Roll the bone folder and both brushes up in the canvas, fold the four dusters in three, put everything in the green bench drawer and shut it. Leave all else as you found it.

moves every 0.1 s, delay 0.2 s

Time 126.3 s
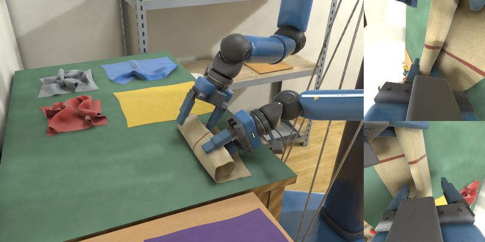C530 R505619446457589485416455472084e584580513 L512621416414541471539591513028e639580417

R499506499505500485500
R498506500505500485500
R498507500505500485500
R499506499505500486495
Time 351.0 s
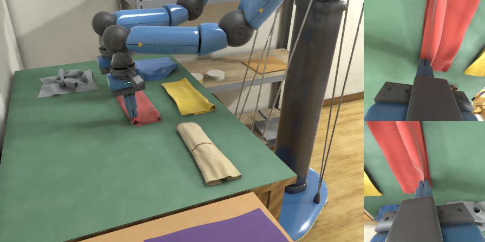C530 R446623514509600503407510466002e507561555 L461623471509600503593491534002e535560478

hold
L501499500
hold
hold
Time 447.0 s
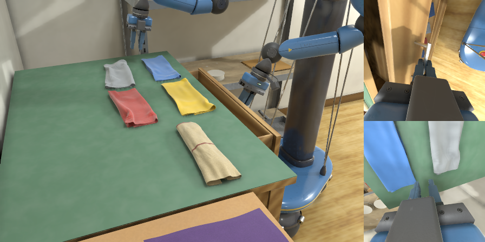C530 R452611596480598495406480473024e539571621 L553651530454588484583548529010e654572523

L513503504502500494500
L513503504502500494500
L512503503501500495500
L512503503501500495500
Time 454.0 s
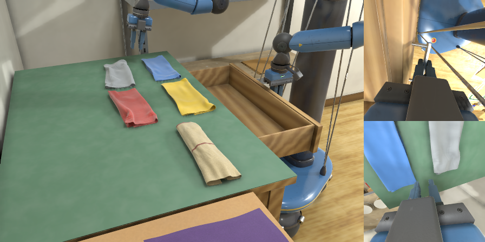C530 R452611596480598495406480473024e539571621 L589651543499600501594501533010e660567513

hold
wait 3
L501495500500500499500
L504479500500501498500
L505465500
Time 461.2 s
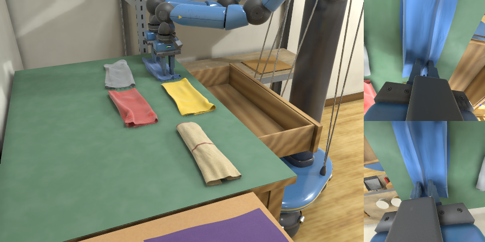C530 R475626595500600500405499468020e550575622 L486627560500600500595500532021e564563543

R499504500500500500500
R499503500500500501494 L499504499500500500494
R499504500500500501494 L499504499500500501494
hold
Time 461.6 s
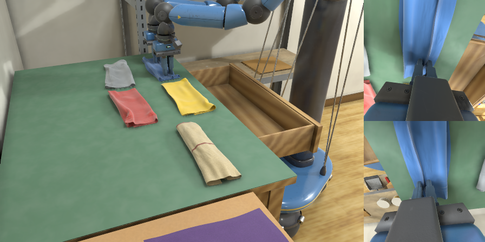C530 R475627595501600500405501468006e549575621 L486627560501600500595499532006e563562543

hold
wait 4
R499499500 L500499500
R499494500 L500494500
R499490500499501500495 L499490500499501500495
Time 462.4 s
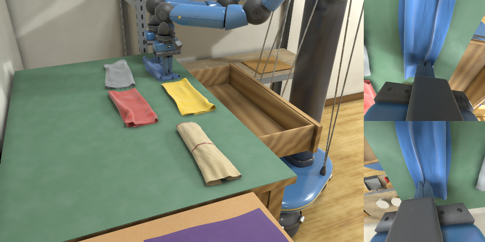C530 R474627595500600500405500468004e549575622 L486627560500600501595500532004e563563543

R500487500 L500488500
R501487500 L501487500
R501489500 L501488500
R501493500 L500493500
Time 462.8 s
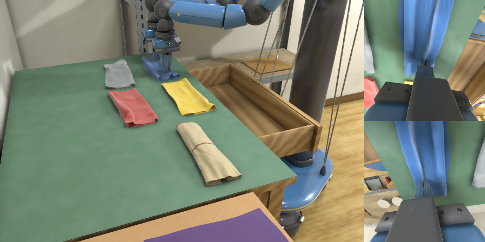C530 R474623595500600499405500469003e549575622 L485623560500600500595500531003e563563543

hold
hold
hold
hold
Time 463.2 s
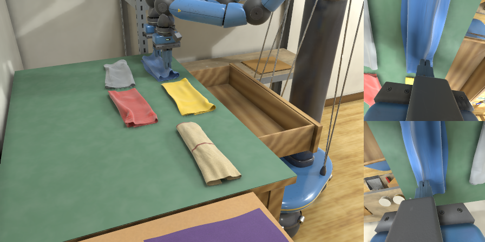C530 R474620595500600499405500469002e549575622 L486620560500600500595500531002e564563543

hold
hold
hold
hold
hold
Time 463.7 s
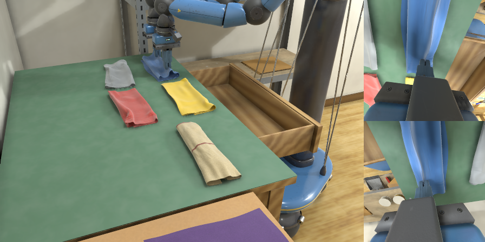C530 R474620595500600499405500469002e549575622 L486620560500600500595500531002e563563543

R500505500 L501506500
R500511500 L501512500
R501514500 L500514500
R501513500501499500500 L500512500501500501500
R500508500 L500507500
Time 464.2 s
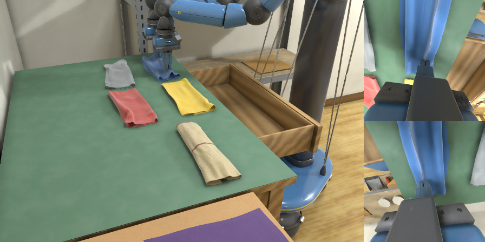C530 R474622595500600499405500469002e549575622 L486623560500600500595500531002e564563543

R500502500
hold
hold
hold
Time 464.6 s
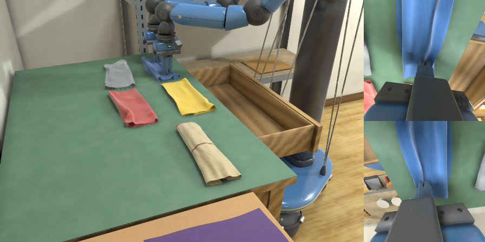C530 R474626595500600500405500468002e549575622 L486626560500600500595500531002e564563542

hold
L500500500
R500501500 L500501500
L500502500
R500501500
R500501500500500500510 L500500500500500500510
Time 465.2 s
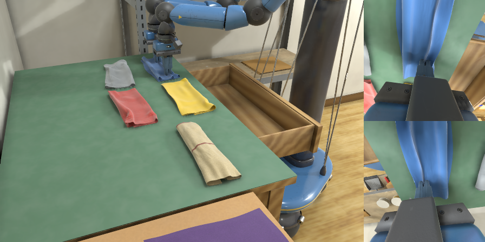C530 R474626595500600500405500468002e549575622 L486626560499600500595500531002e564563542

hold
hold
hold
hold
hold
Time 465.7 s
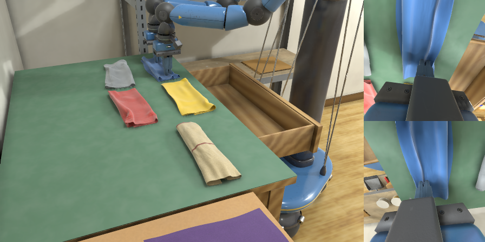C530 R474626595500600500405500468002e549575622 L486626560499600500595500531002e564563542

hold
L500501500
R500499500 L500502500
R500498500
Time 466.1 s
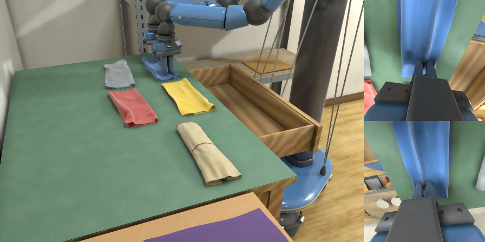C530 R474626595500600500405500468011e549575622 L486626560499600500595500531012e564563542

R500499500
R500501500
R499502500500500500507 L500502499500500500507
hold
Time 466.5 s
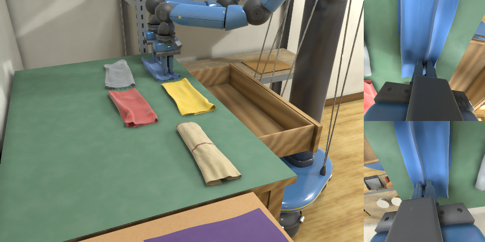C530 R474626595500600500405500468012e549575622 L485627560499600500595500531012e564563542

R500501500 L500503500
hold
R500502500
L501502500
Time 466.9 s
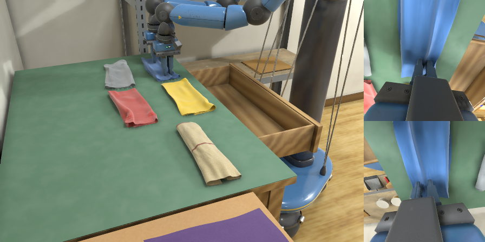C530 R474626595500600500405500468019e549575622 L485627560499600501595500531012e564563542

R500502500500500500506 L501502500500500499507
L501503500
R500502500
hold
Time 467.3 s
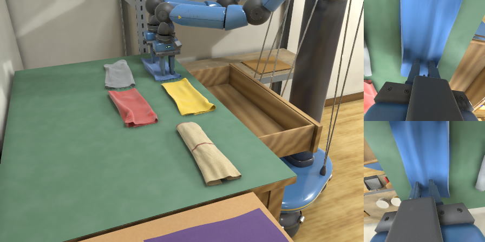C530 R474627595500600500405500468024e549575622 L485626560500600501595500531025e563563542

R500502500500500500507 L501503499500500500506
hold
R500502500 L501503500
hold
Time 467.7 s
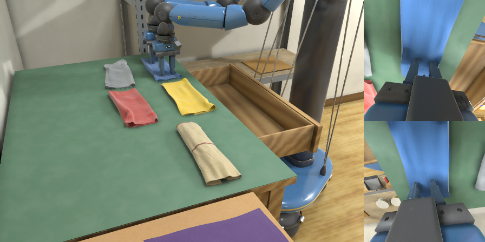C530 R474627595500600500405500468031e549575622 L485627560499600501595500531031e563563542

R500502500500500500506 L501503500499500500507
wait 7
R502503500 L502504500
R504503501 L505504501500500499500
R506503502500501499500 L507504502
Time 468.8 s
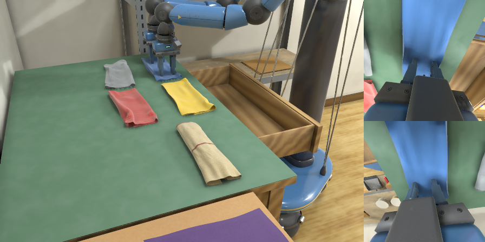C530 R474627595499600500405500468036e549575621 L485626560499600500595501531037e563563543

R507503503 L508503502
R507503503 L508504502
R507503503 L507504502
R507503502 L508503502500500499500
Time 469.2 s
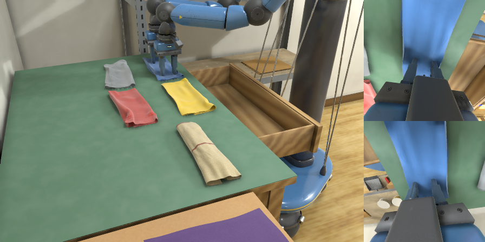C530 R476627596500600500405500469036e551576622 L487627560500600500595500531037e565564543

R507503502 L508504502
R506503502 L506504502
hold
hold
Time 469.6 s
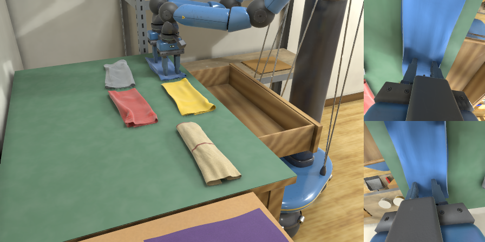C530 R478627596500600500405500469036e553576623 L489627561500600500595500531037e567565543

hold
R503503501 L505504501
R507502503 L509503503
R511502504 L513503504500500499500
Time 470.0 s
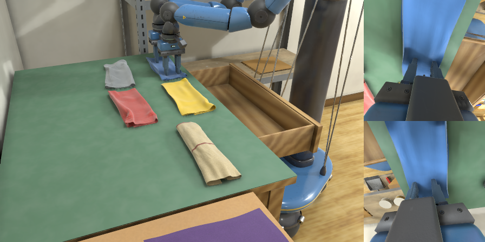C530 R479627597500600500405500469036e554577623 L490627561500600500595500531037e567566543

R512502505499499499500 L514504505500499499500
R511502505 L514503505
R511502504 L513503504
R511502504 L512503504
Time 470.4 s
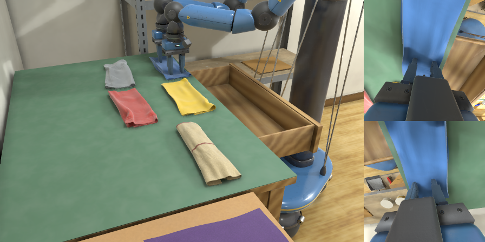C530 R483627598500600499405500469036e557578624 L495627563500600500595500532037e571568543

R511503504 L513503505
R511503505 L514503505
R511502505501499499500 L514504504500499499500
R511503505 L513503504
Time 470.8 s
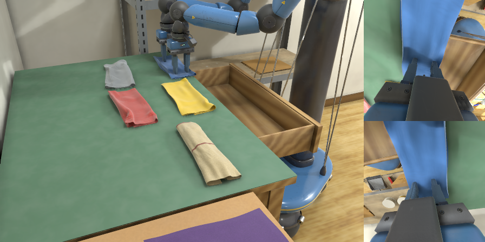C530 R487627600500600499405500468036e561579626 L499627565500600500595500532037e575570543

R511503504 L513503505
R509503503 L511503504
R505502502 L506503502500500498497
hold
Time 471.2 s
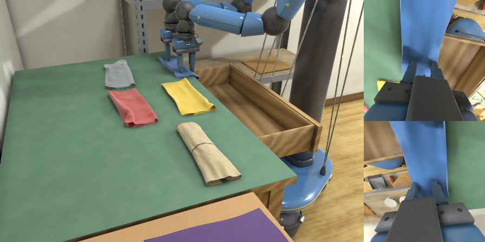C530 R491627601501600500405501468037e565580627 L504627566500600500594500533038e580572542

hold
hold
hold
hold
R503499501499500501507 L504500500500500501509
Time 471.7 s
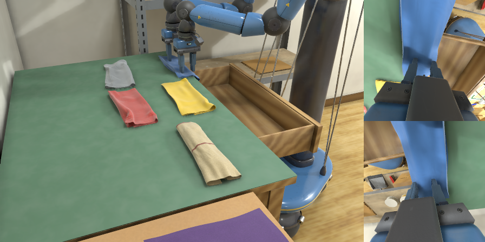C530 R492627601501600500405501468037e567580628 L505627567501600500594499533035e580573542

R505496502499500503515 L505497501499500503517
R506494503499499505500 L506495501499501505500
R506495502498499506524 L505495502499501506526
R506499502497500509500 L506499502497500508500
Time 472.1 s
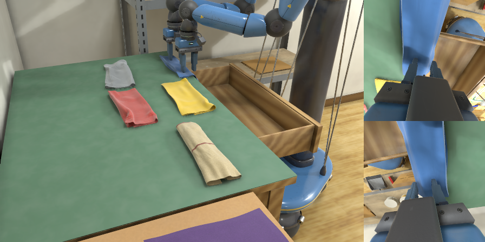C530 R494626602499600499405498468037e569580629 L506626567499600499594501533035e583574542

R505501502495500512517 L505501502495500512519
R504502502495500514500 L504502502495500514500
R503502502495500514500 L503503503495500514500
R502503502495500514500 L502503502495500514500
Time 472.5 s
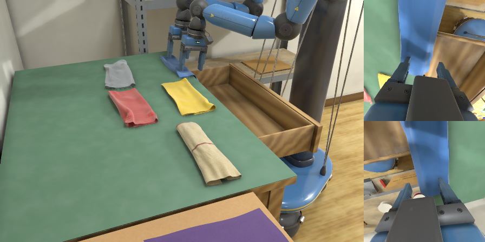C530 R496625603483598493407481467070e579581632 L509625568483598494593518532071e591577541

R501504501495500514503 L502504500495500514503
R501505500495500514500 L501505500495500514500
R501505500495500514500 L500505500495500514500
R500505500495500513500 L500505500496500513500
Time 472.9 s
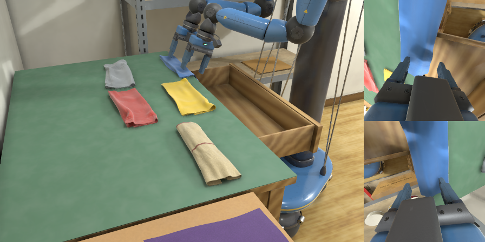C530 R497627603462592487414460470073e593580637 L510627568462592487587540530074e601579539

R499505499495500513504 L499505499496500513504
R497505499495500514500 L497506499495500513500
R496505499495500513500 L496505499495500513500
R495504498495500513500 L495504498495500513500
